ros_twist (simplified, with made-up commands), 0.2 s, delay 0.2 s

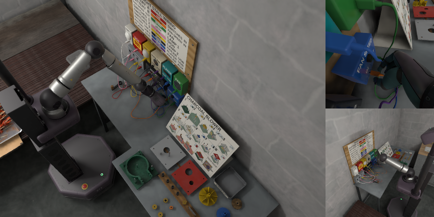R 671 -236 49, 62 9 -78, -8 -98 -17, 9, tips 15 30 125, 15 65 125, 7 43 73, -10 40 66, -21 39 60. Base. Camera 30 -981 1634, 32 39 -87, 79 -62 1

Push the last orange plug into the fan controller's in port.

twist: {linear: {x: -0.003, y: -0.001, z: -0.001}, angular: {x: 0.00, y: 0.00, z: 0.00}}
gripper: {position: 0.008}
thumb: {thumb_x: 0.000, thumb_y: 0.000, thumb_z: 0.000}
index: {index_x: 0.000, index_y: 0.000, index_z: 0.000}
middle: {middle_x: 0.000, middle_y: 0.000, middle_z: 0.000}
ring: {ring_x: 0.000, ring_y: 0.000, ring_z: 0.000}
little: {little_x: 0.000, little_y: 0.000, little_z: 0.000}
cmd_vel: {linear: {x: 0.000, y: 0.000}, angular: {z: 0.00}}
